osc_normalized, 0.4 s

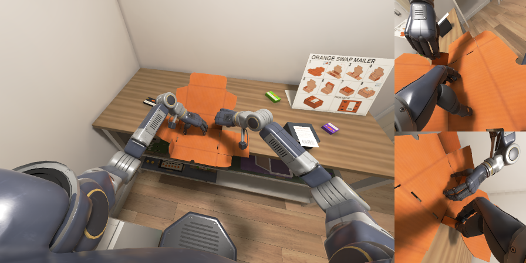R 583 -16 75, 58 1 -81, 5 100 4, 0, tips 14 38 124, 20 51 125, 5 52 126, -13 47 122, -28 49 109. L 536 117 17, 1 -1 -100, -21 98 -1, 84, tips 15 3 125, 21 -96 125, 4 -97 125, -12 -97 121, -27 -96 107. Base. Head 12 53. Camera 102 15 615, 59 12 -80, 20 -98 0

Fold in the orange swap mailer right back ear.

[-0.055, -0.035, 0.161, 0.060, 0.072, -0.038, 0.92, -0.014, -0.081, 0.019, 0.001, 0.041, 0.010, -0.002, 0.069, 0.026, 0.000, 0.018, 0.000, -0.001, 0.017, 0.000, 0.000, 0.000, 0.000, 0.000, 0.000, 0.000, -0.80, 0.000, 0.000, 0.000, 0.000, 0.000, 0.000, 0.000, 0.000, 0.000, 0.000, 0.000, 0.000, 0.000, 0.000, 0.000, 0.000, 0.000, 0.000, 0.000, 0.000]
